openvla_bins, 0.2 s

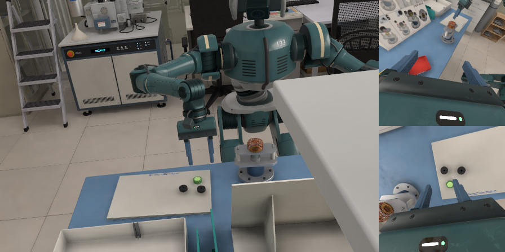R 35 99 1097, 13 96 24, -99 13 4, 52. L 517 -99 1134, -76 65 -6, -39 -38 84, 110. Camera 719, -10 -87 -48

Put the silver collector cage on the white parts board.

153 102 125 99 128 126 139 128 128 128 128 128 128 255
